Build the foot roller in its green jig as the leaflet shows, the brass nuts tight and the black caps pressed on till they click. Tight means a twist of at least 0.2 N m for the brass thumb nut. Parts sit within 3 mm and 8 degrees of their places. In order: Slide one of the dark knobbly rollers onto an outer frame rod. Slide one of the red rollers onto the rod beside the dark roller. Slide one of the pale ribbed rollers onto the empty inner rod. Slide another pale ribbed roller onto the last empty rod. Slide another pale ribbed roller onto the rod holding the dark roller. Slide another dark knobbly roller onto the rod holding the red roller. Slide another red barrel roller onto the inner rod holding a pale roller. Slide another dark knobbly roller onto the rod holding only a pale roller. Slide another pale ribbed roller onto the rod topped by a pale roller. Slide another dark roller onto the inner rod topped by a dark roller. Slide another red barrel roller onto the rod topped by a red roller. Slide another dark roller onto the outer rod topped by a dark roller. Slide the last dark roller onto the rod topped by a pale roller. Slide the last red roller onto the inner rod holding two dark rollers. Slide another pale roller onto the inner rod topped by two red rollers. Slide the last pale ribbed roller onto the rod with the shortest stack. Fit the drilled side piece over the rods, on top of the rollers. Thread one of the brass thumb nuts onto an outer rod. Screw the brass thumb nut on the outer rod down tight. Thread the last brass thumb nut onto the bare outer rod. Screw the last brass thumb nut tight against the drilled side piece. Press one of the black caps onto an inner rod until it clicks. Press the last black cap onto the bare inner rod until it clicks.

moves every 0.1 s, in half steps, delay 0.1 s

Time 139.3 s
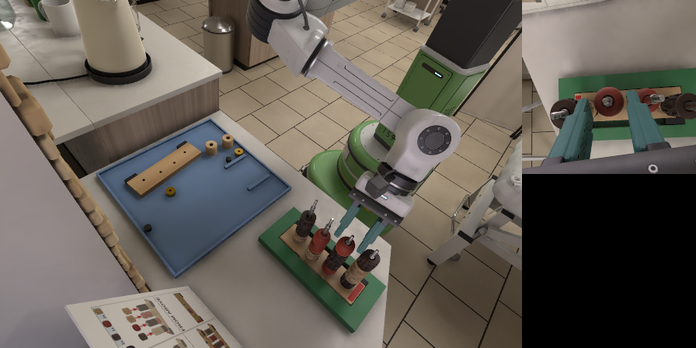C551 R557621312468587462424500564038e514552389

R506460542e485474518
R481484548500500500510e475484540
R454510558500502500500e467496565
R436524569
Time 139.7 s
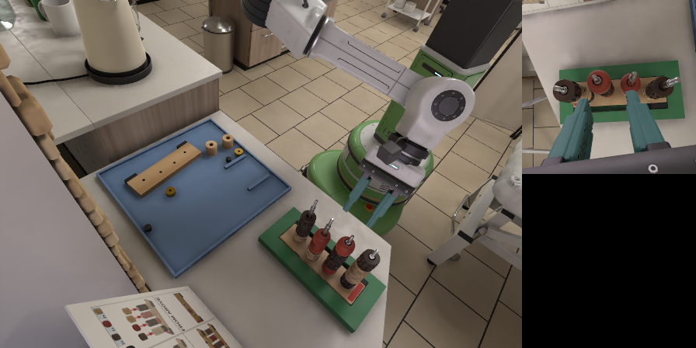C551 R558613320467586462424500565038e510546394

R425532575501502498500
R423534579501504498500
R422534577500504500500
R422532577
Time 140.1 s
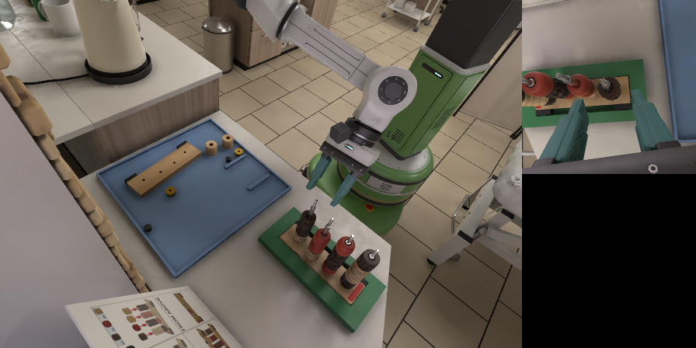C551 R543619336467587462425500566048e502547415

R422532578500502500500
R423532579500504500500
R423534579
R422534578500504500500
